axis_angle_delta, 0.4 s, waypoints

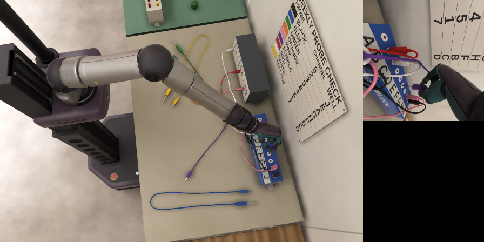R 749 -292 134, 20 -70 -69, 98 18 9, 1, tips 13 35 124, 16 57 125, 7 45 63, -10 43 56, -22 42 51. Base. Camera 422 -491 1168, 0 33 -94, 99 -14 -5

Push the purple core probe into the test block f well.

position: -0.1 0.0 0.0; rotation: -0.28 0.96 0.01 5.2; gripper: 0.0; thumb: 0.5 2.4 -1.0; index: 0.4 -2.5 -1.2; middle: 0.0 0.0 0.0; ring: 0.0 0.0 0.0; little: 0.1 0.0 0.1
base: 0.0 0.0 0.0
